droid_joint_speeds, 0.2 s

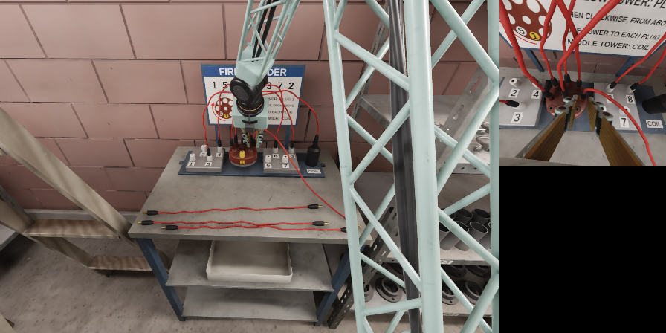R joints -5 25 114 -44 17 64, 846 9 144, 48 -16 -86, -32 -95 -1, 26. Torso joints 28. Base. Head -12 37. Camera 66 192 612, 78 -17 -60, -21 -98 0

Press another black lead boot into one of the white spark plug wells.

[-0.04, -0.19, 0.16, 0.33, 0.13, -0.38, 0.85, 0.000, 0.000, 0.000, 0.00, 0.00, 0.00]
